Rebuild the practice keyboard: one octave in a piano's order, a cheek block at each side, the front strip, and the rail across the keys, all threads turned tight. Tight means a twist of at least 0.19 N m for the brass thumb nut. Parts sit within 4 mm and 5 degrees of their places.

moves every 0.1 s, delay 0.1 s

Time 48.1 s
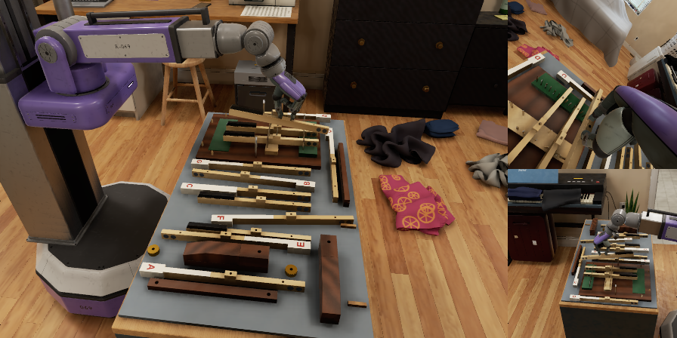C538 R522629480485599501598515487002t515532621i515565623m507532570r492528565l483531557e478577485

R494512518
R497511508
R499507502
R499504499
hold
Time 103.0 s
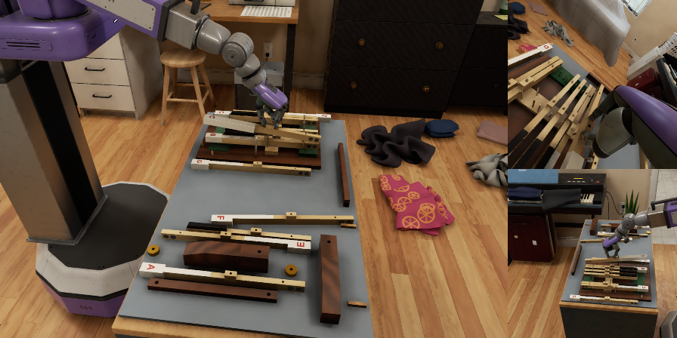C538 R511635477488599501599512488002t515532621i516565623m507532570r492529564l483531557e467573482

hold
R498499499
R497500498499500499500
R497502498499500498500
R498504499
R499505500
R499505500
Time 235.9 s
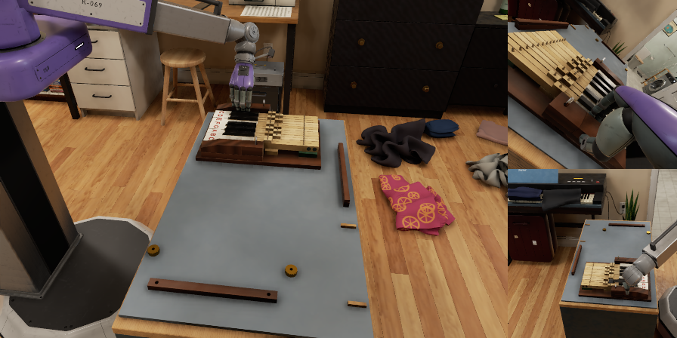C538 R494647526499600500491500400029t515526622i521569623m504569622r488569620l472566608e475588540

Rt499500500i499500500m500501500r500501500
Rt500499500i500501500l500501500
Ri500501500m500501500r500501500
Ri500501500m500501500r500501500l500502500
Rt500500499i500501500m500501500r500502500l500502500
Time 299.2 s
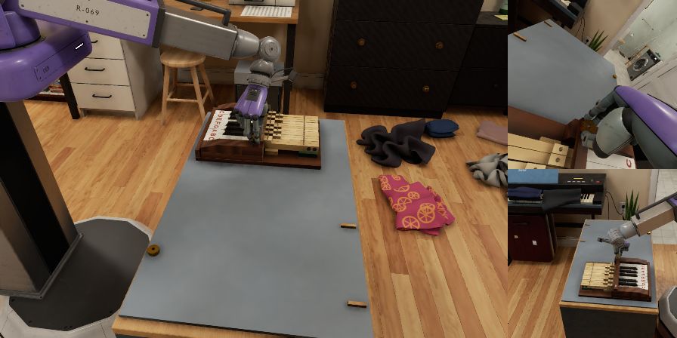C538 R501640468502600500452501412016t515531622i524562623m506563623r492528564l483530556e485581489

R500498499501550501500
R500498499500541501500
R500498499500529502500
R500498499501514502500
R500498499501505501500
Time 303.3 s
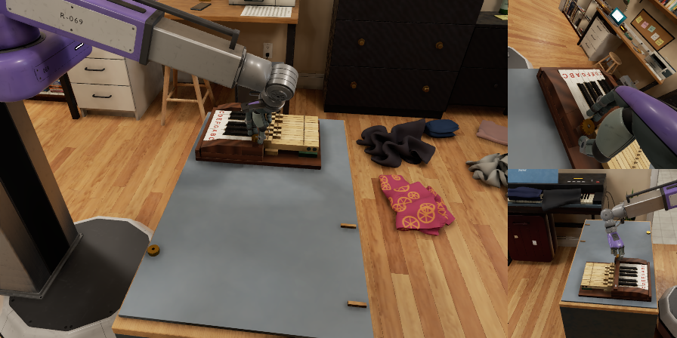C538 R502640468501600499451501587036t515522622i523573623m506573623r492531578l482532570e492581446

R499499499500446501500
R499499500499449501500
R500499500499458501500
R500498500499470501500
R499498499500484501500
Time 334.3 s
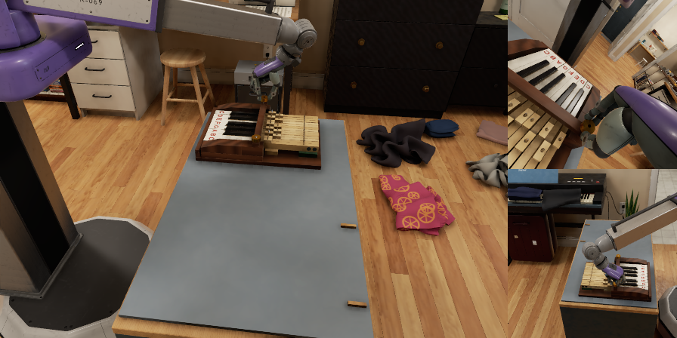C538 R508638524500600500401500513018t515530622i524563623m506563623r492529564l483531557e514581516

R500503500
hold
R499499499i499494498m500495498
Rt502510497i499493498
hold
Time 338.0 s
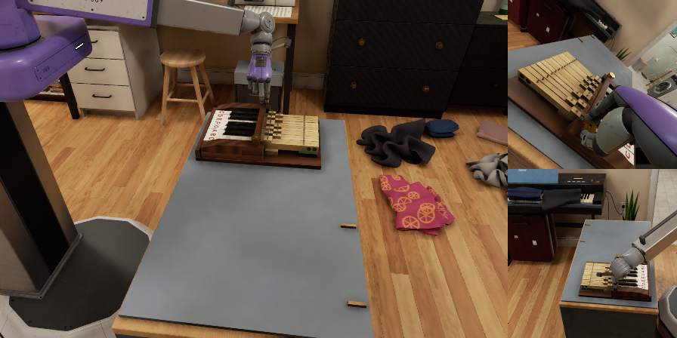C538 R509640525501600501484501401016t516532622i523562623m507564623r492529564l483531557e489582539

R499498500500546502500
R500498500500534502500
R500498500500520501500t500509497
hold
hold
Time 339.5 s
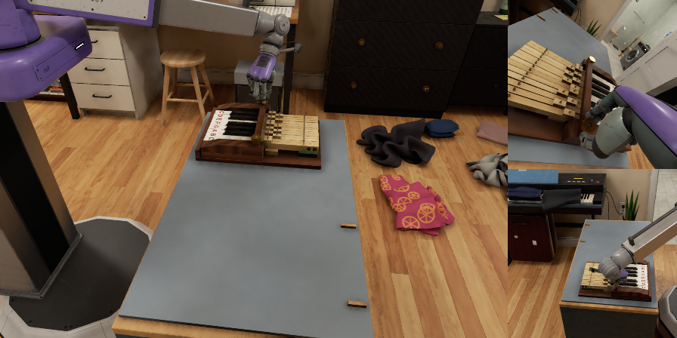C538 R508640525500600501463501407025t516528622i523568624m507568623r492529565l483531557e495582539

R499499499499446499500i501503500r499502508l499501507
R499498499499446499500i500499500l500500503
R499498500500445499500i500498500r499502505l500501502
R498499499500445499500l500501505
R498499499500446499500i500499500r500501502
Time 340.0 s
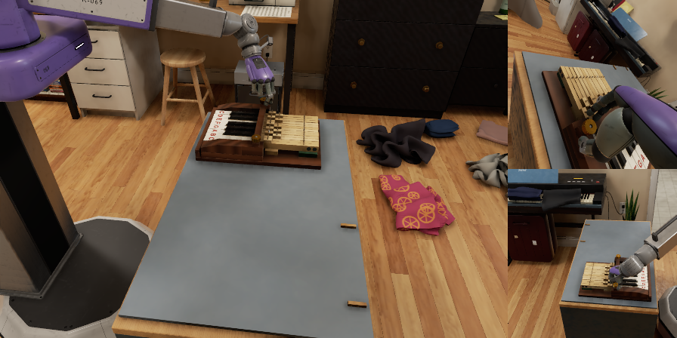C538 R508640525499600501555501417037t515522622i524574623m507574623r491531575l482531565e471581532

R499498499500446499500
R499499499500446499500
R499499499501447499500
R499499499501451499500
R500498498501456499500
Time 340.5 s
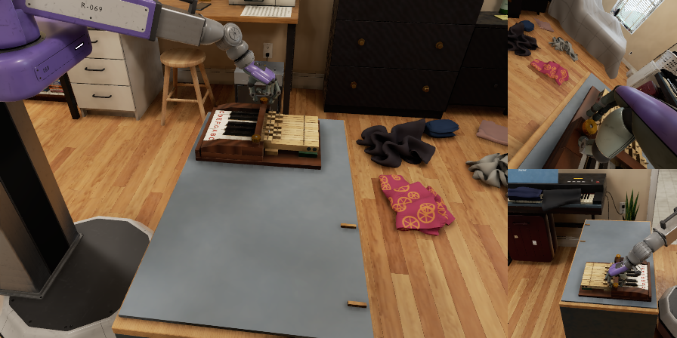C538 R508640525499600500600501498037t515522622i524573623m507574623r491532578l482532570e460580511

R500499498500458499500
R501499498500458499500
R501498499501458499500
R500498499501455500500
R500499499501449500500
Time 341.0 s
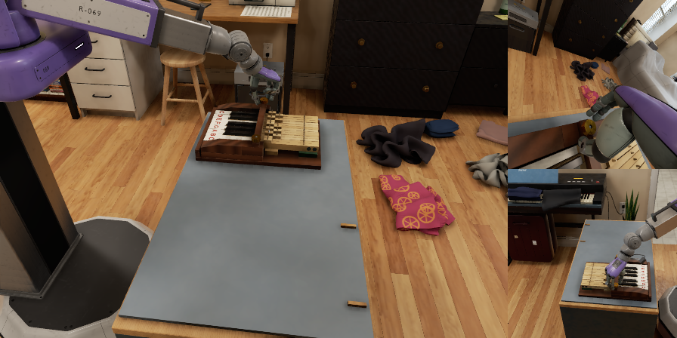C538 R508640525500600499573501568036t515522622i524573623m507574623r491532578l482532570e468581495

R500499500501446500500
R500499500501445500500
R500499499501446501500
R500498499500446501500
R500498499500446501500
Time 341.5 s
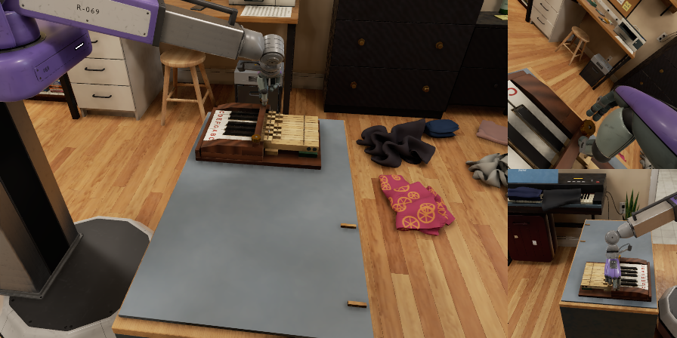C538 R508640525501600500489500599036t515522622i524573623m507574623r491532578l482532570e491582491

R500499499500446501500
R500499500500445501500
R500499500500446500500
R499499500499446500500
R499499499499447501500
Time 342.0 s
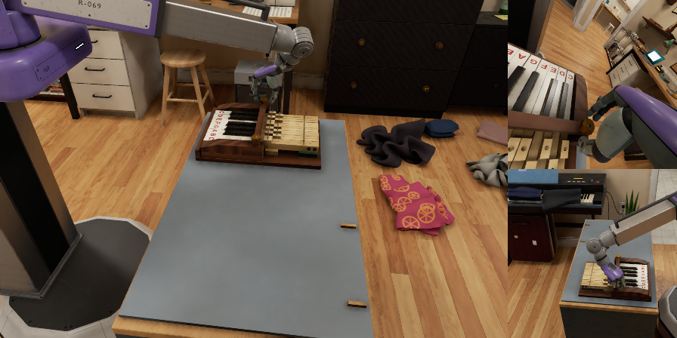C538 R508640525501600501412501547036t515522622i524573623m507574623r491532578l482532570e511582507

R499498500499455501500
R500498500499465501500
R500498500499480500500
R499499500500492500500
R499499499
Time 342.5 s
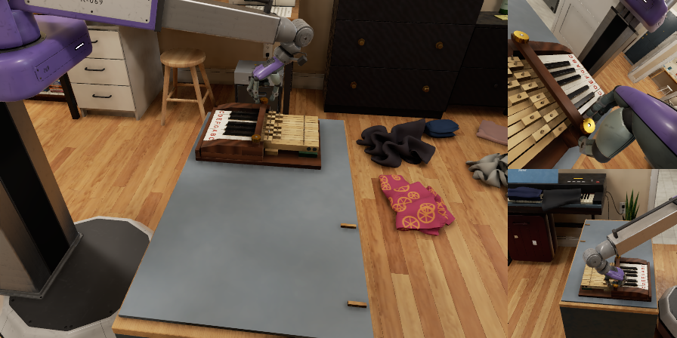C538 R508640525500600501402500479036t515522622i524573623m507574623r491532578l482532570e513583524

hold
Rt500501500i500499500m500498500
Rt500505500i500495500m500494500
R499499499500501500500t500508500i500492500m500491500
R499499499500502500500t500510500i500490500m500490500
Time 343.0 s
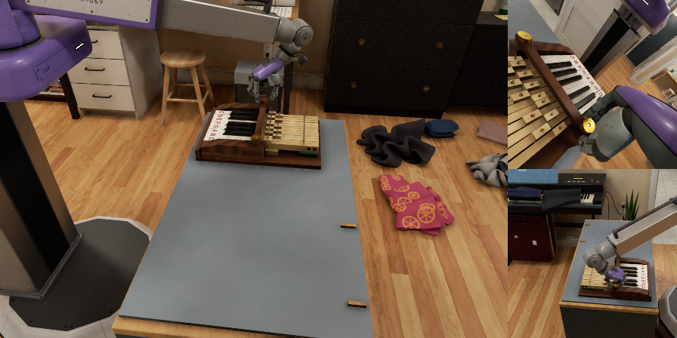C538 R508640525500600501403500478030t515524622i524570623m507570623r491532578l482532570e512583524

R499499499500503500500t500510500i500494500
Rt500504500i500496500m500495500
R500499499500503500500t501504498m499497498
R500499499500510500500t502510496i499494499m499494497r500499496l501500498
R499499499500520500500t502516494i498491498m499492496l502499496
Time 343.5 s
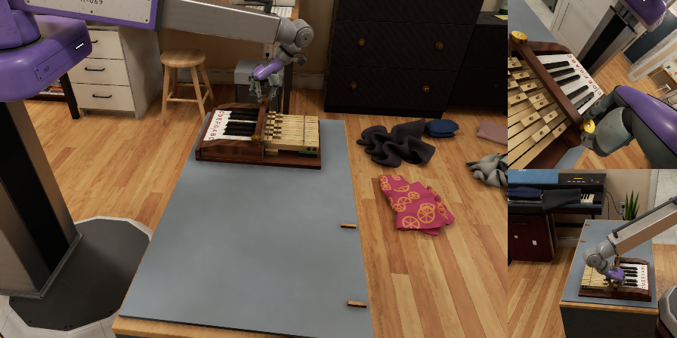C538 R508640525500600500401500483018t515531622i524564623m506563623r491532578l482532570e513583524

R499499499500534499500t502516494r500499496
R499499500500545500500t503517494i499490498m500491497r500499496l502499496
R499498499501551500500r500499496l501499496
R499498499501553500500r500499496l501499496
R499499499501554500500r500499496l501500496
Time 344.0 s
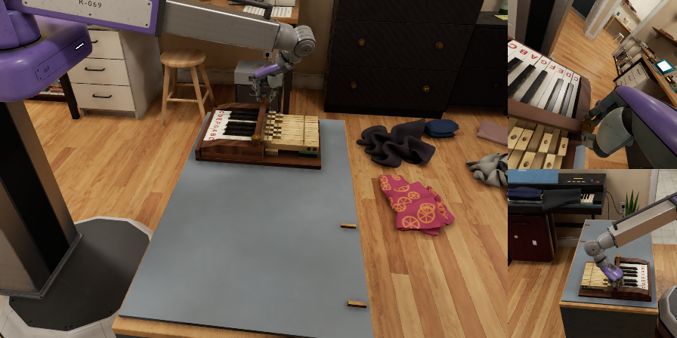C538 R508640525500600500415500552016t514531622i524562623m507561623r492530572l483530563e512582508

R499499499501554500500r500499496
R498498499501554500500r500499496l500500498
R498498500501553499500r500499496l500500498
R498499500500553499500
R498499500500554499500t505518493m499493497r500500496l500501499
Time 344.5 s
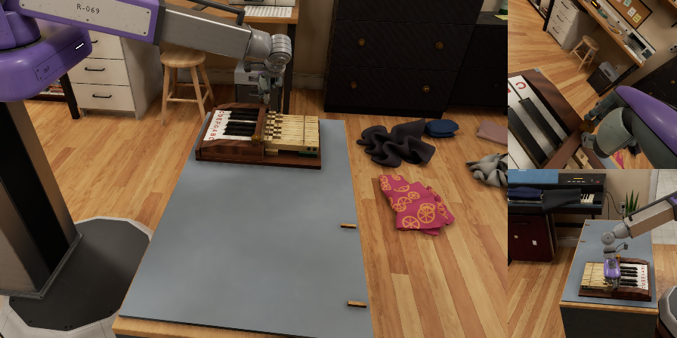C538 R509640525500600500494500600016t514530622i524561623m507560623r492528567l483530558e494582492

R498498500501554499500
R498498500501554499500
R498499500500549499500
R497498500500545499500
R497498501500542499500
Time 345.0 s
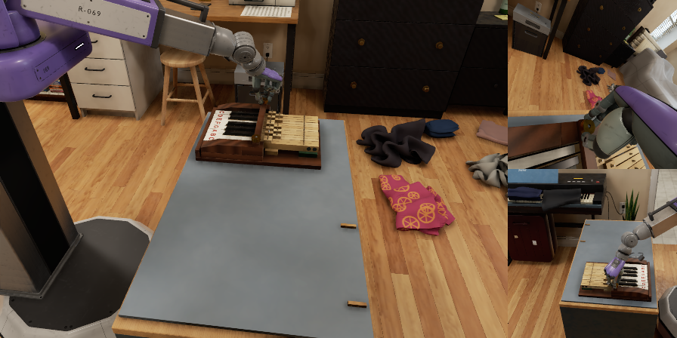C538 R509640525499600500577501564016t513530622i524561623m506560623r492529565l483531557e470581494

R498499502500541499500
R498498502500541499500
R498498502500544499500t507518494i498492498r500500498l501500500
R499498501500549500500
R499498501500552499500
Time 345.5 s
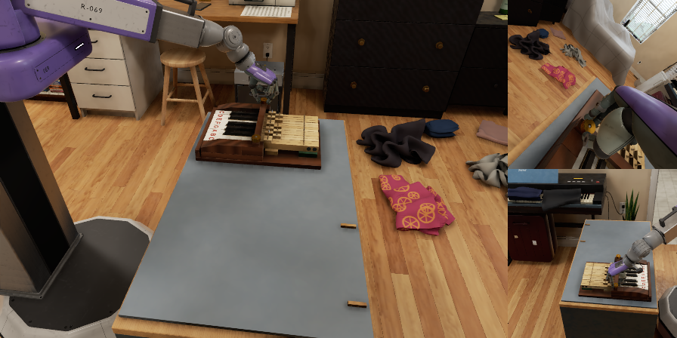C538 R508640525499600501600501492016t513531622i524562623m506561623r492529564l483531557e460580509

R500498502499553499500
R500498502499554500500
R500498502499553500500
R500498502500553500500
R501498502500554501500
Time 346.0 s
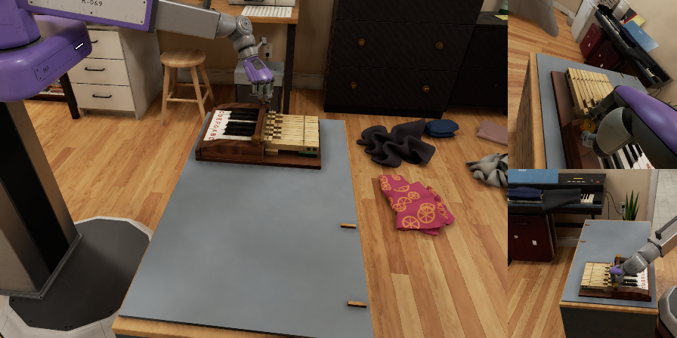C538 R508640525501600501552500414016t514532622i524563623m506562623r492528564l483531556e469582530

R501498501500554501500i498489497
R501498501500553501500
R501498501500553501500
R501498500500553501500
R501498500500547501500
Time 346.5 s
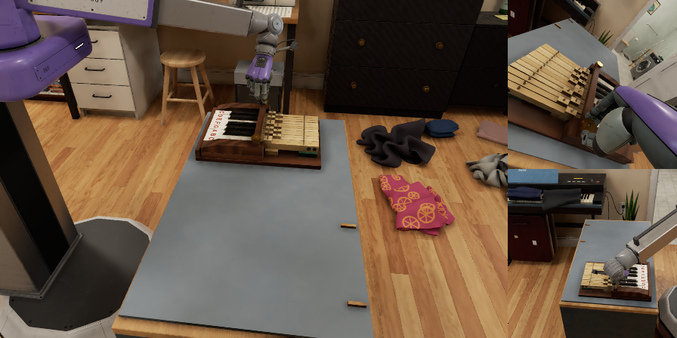C538 R508640525501600501459501409016t516532622i523564623m506562623r492528564l483531556e492582539

R501498499500537501500
R501498499500523501500
hold
Rt503516494i499488497
hold
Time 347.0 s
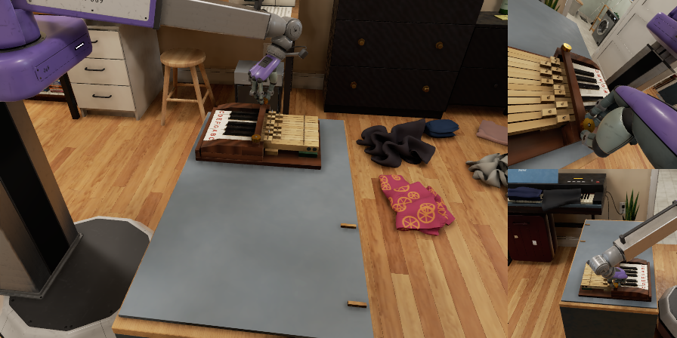C538 R508640525500600500423500436016t516532622i524564623m506561623r492528564l483531556e506583534

R499499499
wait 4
Rt502516494
hold
hold
hold
R500498499t501511496i499492498m500495498
R501497499t500503500i500498500m500499500r500500499
R501497498500499500500t500499500i500501500m500501500r500500501
R501497498500497500500r499500500
R500498498500488500500t501499499i500501499m500500499r500500499
R499498499500477499500m500500499r500500499
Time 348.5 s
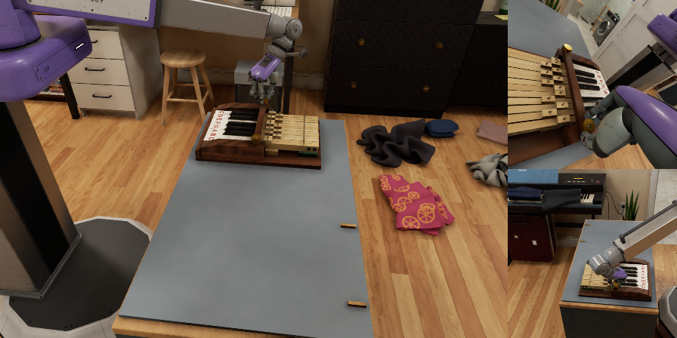C538 R508640525500600500424500435019t515530622i524565623m506563624r492528565l483531557e506583534

R499499500500463499500t501497500i500504500m500503500
R500499499500453500500t500494500i500508500m500509500r500500503l500500505
R499499499500448500500t499493500m501511499r499501509
R499499499500447499500t499495500m501507499l499501509
R498498500500447499500i500501500m501502500l500501505
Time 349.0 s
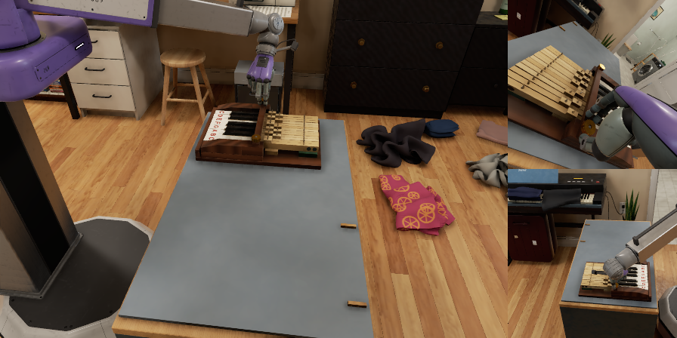C538 R509640525499600501481501402033t516524622i524572623m506572623r492529569l483531560e490582539

R499498500500446499500r500501503l500501504
R499499500500446499500r500501503l500501502
R499499499500447499500r500501503l500500502
R498499499501447499500r500501503l500501505
R499499499501446499500
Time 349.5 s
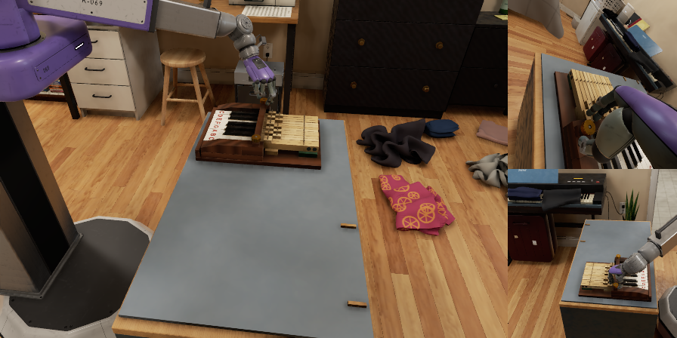C538 R508640525499600500570501429037t515522622i524573623m507574623r492530576l482532566e467581528

R499499499501446499500l500501502
R499500499501448499500l500500501
R499499498502452499500l500500501
R500499498502457499500
R500499498501459500500
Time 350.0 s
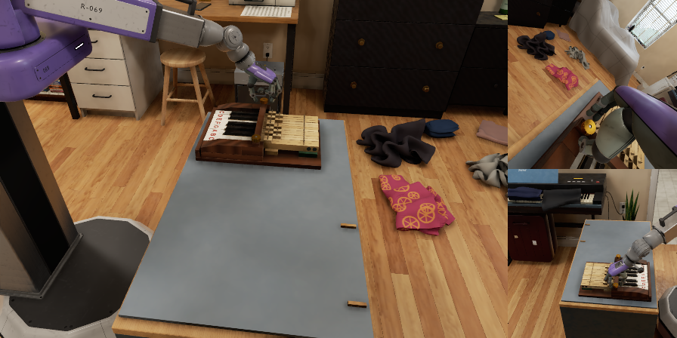C538 R508640525499600499599501516037t515522622i524573623m507574623r492531578l482532570e461580506

R500499499501459500500
R501498499502457500500
R501498499502454500500
R501498500502449500500
R500499500501447501500
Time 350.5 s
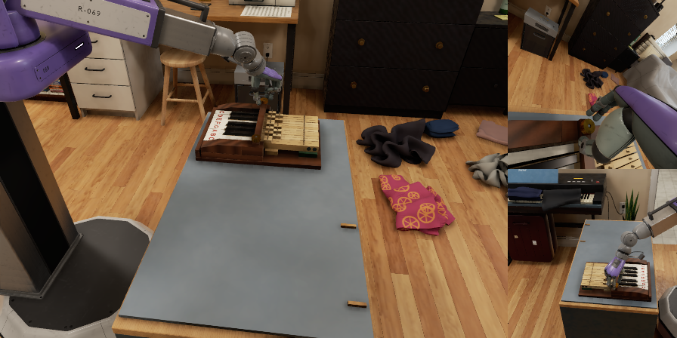C538 R508640525501600499559501581037t515522622i524573623m507574623r492531579l482532570e472580493

R500499500501446501500
R500498499501446501500
R500498499501446501500
R500499499500447502500
R500499500500447502500
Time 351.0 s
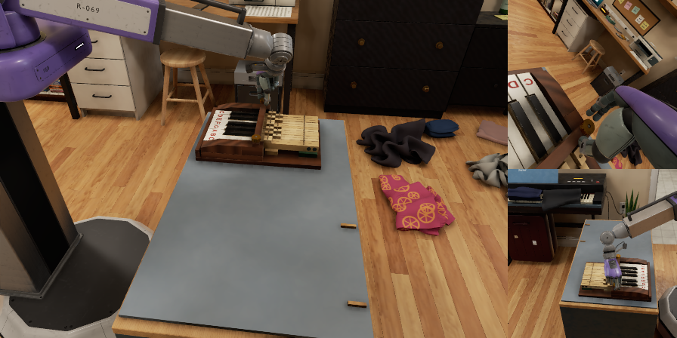C538 R508640525502600500467501594037t515522622i524573623m507574623r492531579l482532570e497581493

R500498500500447501500
R500498500499446501500
R499498500499446501500
R499498500499448501500
R499498500499456501500
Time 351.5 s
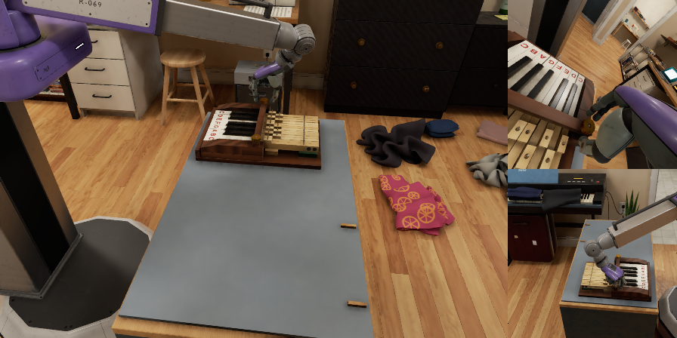C538 R508640525501600501404501526037t515522622i524573623m507574623r492531579l482532570e513582512

R500498500499468501500
R500498500499482501500
R499499500
R499499499
hold
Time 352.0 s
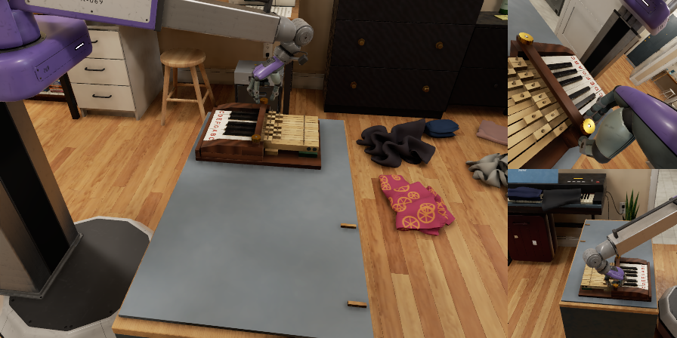C538 R508640525500600500403500477037t515522622i524573623m507574623r492531579l482532570e512582524

Rt500501500i500495500m500498500
R499499500500501500500t500504500i500492500m500495500
R499499499500502499500t500508500i500491499m500492500
R499499499500502499500t500510500i500491499m500490500
R499499499500502500500t500510500m500495500
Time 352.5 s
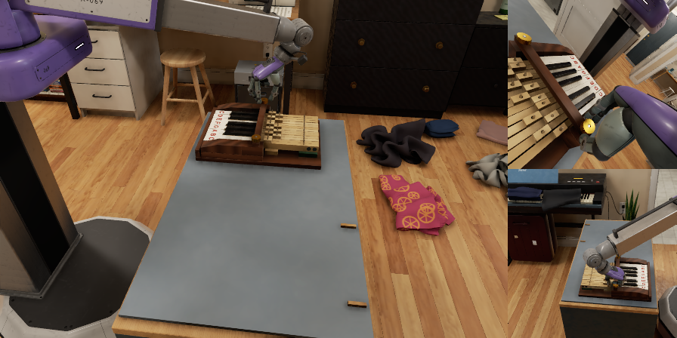C538 R508640525500600500402500479024t515527622i524565623m507567623r492531579l482532570e512582524

R500499500500502500500t500503500i499501500m500494500
R500499499500503500500t500503499i499498500m499497499r500500499
R500499499501511500500t501509496i498494499m499493497r500499496l501499497
R499499499501522500500t501512495i499491498m499492496l501499496
R499499499500535500500t501509496i499494498m500494497r500499496
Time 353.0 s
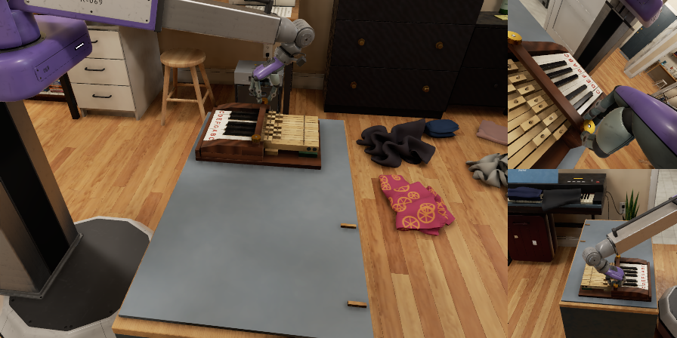C538 R508640525500600500400500491017t515531622i524563623m506564623r492531577l483532568e513582522

R499499500500546500500t502510496i499493498m500494497r500499496l501499496
R500499500501552500500t502512496r500499496l501500496
R500498499501553500500t502513496i498492499m500493498r500499496l501500496
R499498499501553500500t502514495r500499496l501500496
R499499499501553500500t501513496i498491498r500499496l501500496
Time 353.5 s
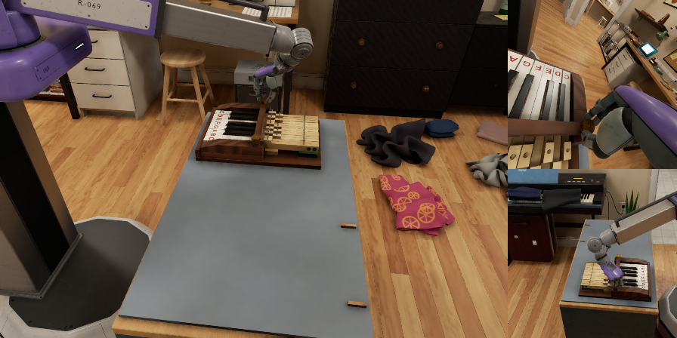C538 R508640525500600500428500570016t515532621i524563623m506563623r492529571l483531562e509582503

R499499499501553499500r500499496
R499498500500554499500r500499496l500500497
R499499500500553500500
R499499499500552500500t502515495r500500497
R499499499500552499500
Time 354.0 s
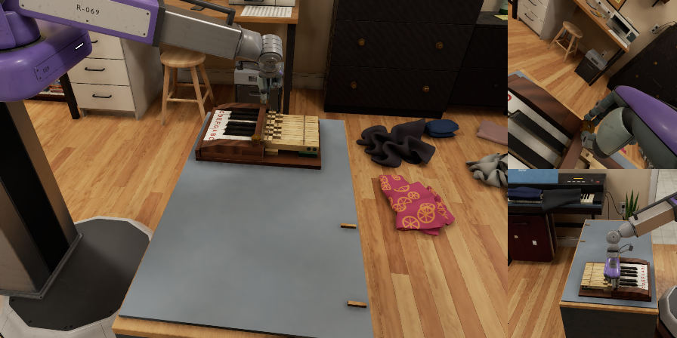C538 R508640525499600500517500599016t515531621i524562623m506562623r492528566l483531557e487581490

R499499499500552499500
R499499499500549499500
R499499500500544499500t502514495m500494497r500501498
R499499500499541499500
R499499500499540499500
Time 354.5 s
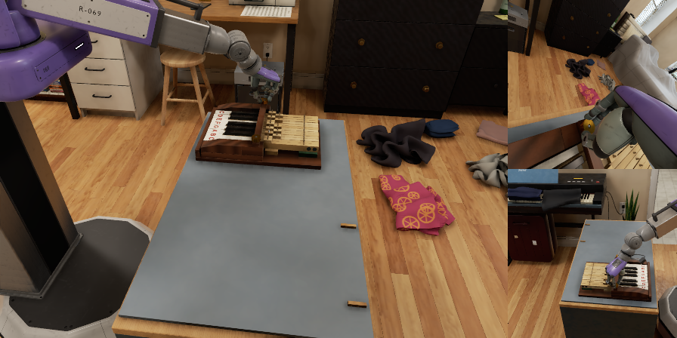C538 R508640525499600501586500550016t514531621i524562623m506563623r492528565l483531556e466580497

R500499500499541499500
R500499500499543500500
R500498500499549500500
R500498499498553500500
R501498499498554500500
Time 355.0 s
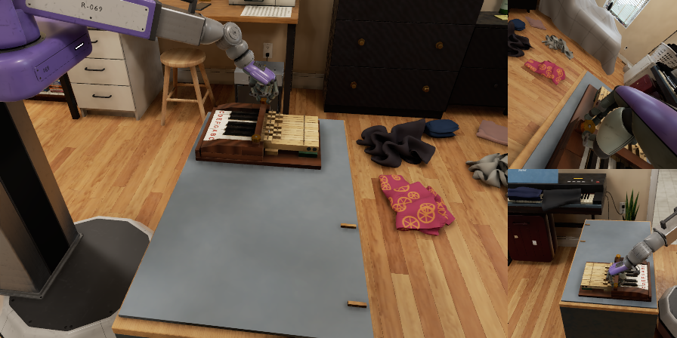C538 R508640525500600502596501472016t514532621i524563623m506563623r492529564l483531556e460580513

R501498499498553500500
R500498499498553501500
R500498500499553501500
R500498500499554501500
R500498499499553501500
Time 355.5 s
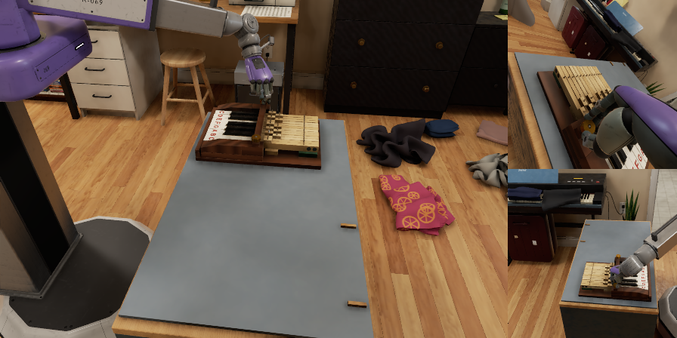C538 R508640525501600502532502405016t514532621i524562623m506563622r492529564l483531556e473581534

R500498499499553502500
R500498500499553502500
R500498500500554502500t504514495r499500498
R500498499500545502500
R500498499500534502500
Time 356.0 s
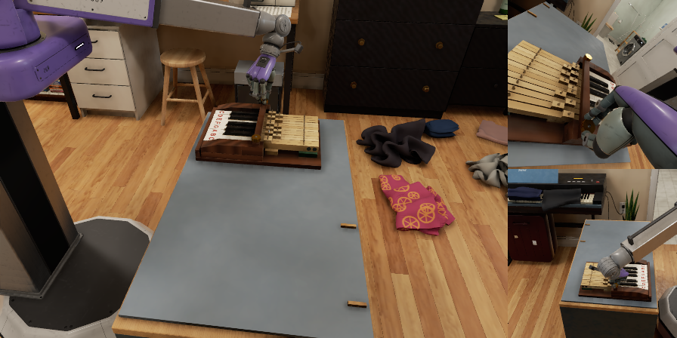C538 R508640525502600501441502419016t514532621i524562623m506563622r492529564l483531556e498582537

R500498499500521502500
R500497499500509501500
hold
Rt503511496i498492498m500494498
hold
hold
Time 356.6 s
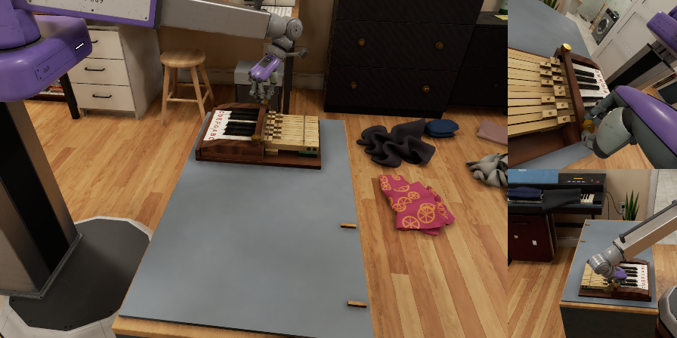C538 R508640525500600500422500437017t515531621i524563623m506563623r492528564l483531556e506582533

R499498500500499500500t502507498i499495499m500496499r500500499
Rt500502500i500499500m500499500r500500499
R499498500500499500500t500499500i500501500m500501500r499500500
R499498500500497500500r499500500
R499499499500488500500t500499500i500501500m500501500r500500499
R499499499500477500500m500501500r500500499
